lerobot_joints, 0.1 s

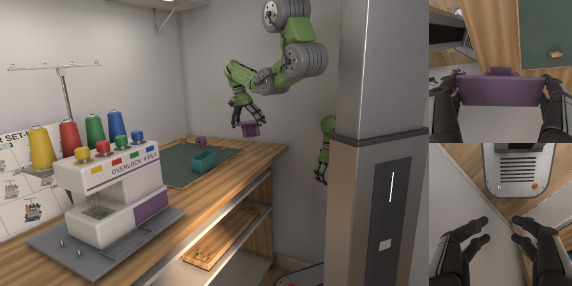R joints -28 -57 64 56 20 -74 -41, 230 -118 687, 0 0 -100, 0 100 0, 40, tips 18 -28 146, 18 28 147, -18 28 147, -18 -28 147. L joints 4 -32 88 47 66 -140 -99, 434 172 949, -9 -21 -97, 88 45 -17, 126, tips 19 78 144, 18 -76 144, -18 -76 145, -18 78 144. Torso joints 780. Base. Camera -742 719 1236, 92 -29 -27, -32 -94 -7
{"right_j1.pos": -28.1, "right_j2.pos": -56.9, "right_j3.pos": 63.6, "right_j4.pos": 55.8, "right_j5.pos": 20.4, "right_j6.pos": -73.6, "right_j7.pos": -41.4, "right_grip.pos": 32, "right_thumb_x.pos": 18.4, "right_thumb_y.pos": -28.2, "right_thumb_z.pos": 146.2, "right_index_x.pos": 18.4, "right_index_y.pos": 27.6, "right_index_z.pos": 146.6, "right_middle_x.pos": -18.4, "right_middle_y.pos": 27.6, "right_middle_z.pos": 146.6, "right_ring_x.pos": -18.4, "right_ring_y.pos": -27.6, "right_ring_z.pos": 146.6, "left_j1.pos": 4.0, "left_j2.pos": -31.8, "left_j3.pos": 87.8, "left_j4.pos": 47.4, "left_j5.pos": 66.1, "left_j6.pos": -140.1, "left_j7.pos": -98.9, "left_grip.pos": 100, "left_thumb_x.pos": 18.9, "left_thumb_y.pos": 77.5, "left_thumb_z.pos": 143.8, "left_index_x.pos": 18.4, "left_index_y.pos": -76.3, "left_index_z.pos": 144.5, "left_middle_x.pos": -18.4, "left_middle_y.pos": -76.1, "left_middle_z.pos": 144.7, "left_ring_x.pos": -18.4, "left_ring_y.pos": 77.6, "left_ring_z.pos": 144.1, "t1.pos": 779.6, "forward.pos": 0.0, "left.pos": 0.0, "turn_left.pos": 0.0}

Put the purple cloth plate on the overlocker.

{"right_j1.pos": -28.4, "right_j2.pos": -57.0, "right_j3.pos": 63.6, "right_j4.pos": 55.8, "right_j5.pos": 20.4, "right_j6.pos": -73.6, "right_j7.pos": -41.1, "right_grip.pos": 32, "right_thumb_x.pos": 18.4, "right_thumb_y.pos": -28.2, "right_thumb_z.pos": 146.3, "right_index_x.pos": 18.4, "right_index_y.pos": 27.9, "right_index_z.pos": 146.6, "right_middle_x.pos": -18.4, "right_middle_y.pos": 27.9, "right_middle_z.pos": 146.6, "right_ring_x.pos": -18.4, "right_ring_y.pos": -27.9, "right_ring_z.pos": 146.6, "left_j1.pos": 4.1, "left_j2.pos": -32.0, "left_j3.pos": 88.0, "left_j4.pos": 47.5, "left_j5.pos": 66.2, "left_j6.pos": -140.2, "left_j7.pos": -99.0, "left_grip.pos": 97, "left_thumb_x.pos": 18.9, "left_thumb_y.pos": 68.5, "left_thumb_z.pos": 147.3, "left_index_x.pos": 18.4, "left_index_y.pos": -61.6, "left_index_z.pos": 149.6, "left_middle_x.pos": -18.4, "left_middle_y.pos": -60.5, "left_middle_z.pos": 149.9, "left_ring_x.pos": -18.4, "left_ring_y.pos": 57.9, "left_ring_z.pos": 150.6, "t1.pos": 779.6, "forward.pos": -2.3, "left.pos": 2.3, "turn_left.pos": 0.2}
